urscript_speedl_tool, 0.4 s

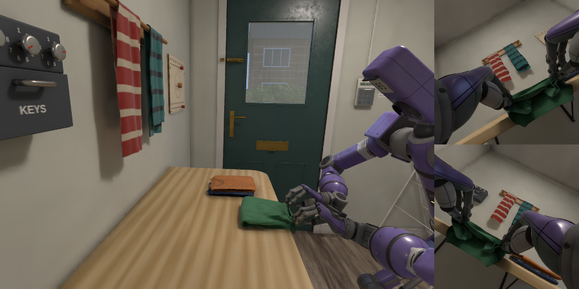R 299 420 843, -90 41 -15, -40 -91 -5, 0, tips 13 41 124, 22 49 125, 4 52 127, -12 47 122. L 283 414 716, -88 41 24, 40 91 -9, 0, tips 12 -41 125, 21 -52 126, 4 -50 125, -13 -47 121. Base. Camera 449, 0 21 98, 100 -2 0

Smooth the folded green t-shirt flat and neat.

speedl(in_tool([0.007, -0.002, 0.003, 0.00, 0.00, 0.00]), a=5) # right
rq_move(254) # right
set_thumb([0.000, 0.000, 0.000]) # right
set_index([0.000, 0.000, 0.000]) # right
set_middle([0.000, 0.000, 0.000]) # right
set_ring([0.000, 0.000, 0.000]) # right
speedl(in_tool([-0.005, 0.007, 0.001, 0.00, 0.00, 0.00]), a=5) # left
rq_move(255) # left
set_thumb([0.000, 0.000, 0.000]) # left
set_index([0.000, 0.000, 0.000]) # left
set_middle([0.000, 0.000, 0.000]) # left
set_ring([0.000, 0.000, 0.000]) # left
set_base([0.000, 0.000, 0.000])
